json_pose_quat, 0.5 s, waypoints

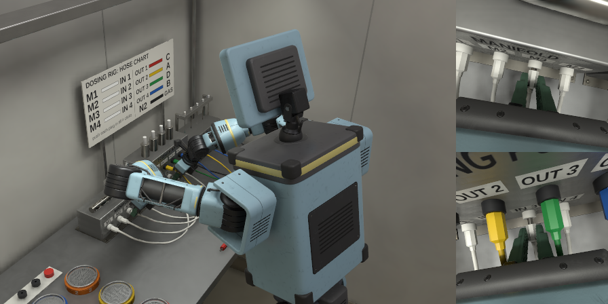R 630 -39 52, 48 14 -86, 31 -95 1, 15. L 553 221 48, 46 14 -88, 30 -95 0, 15. Base. Camera -716 1053 1218, 60 -62 -51, -70 -71 4
{"right": {"position": [0.630, -0.039, 0.052], "rotation": [0.034, -0.953, -0.153, -0.259], "gripper": 0.015}, "left": {"position": [0.553, 0.221, 0.048], "rotation": [0.038, -0.958, -0.146, -0.244], "gripper": 0.015}, "base": [0.000, 0.000, 0.000]}

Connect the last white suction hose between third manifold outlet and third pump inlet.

{"right": {"position": [0.646, -0.034, 0.052], "rotation": [0.035, -0.952, -0.152, -0.262], "gripper": 0.000}, "left": {"position": [0.576, 0.229, 0.048], "rotation": [0.036, -0.955, -0.142, -0.258], "gripper": 0.000}}
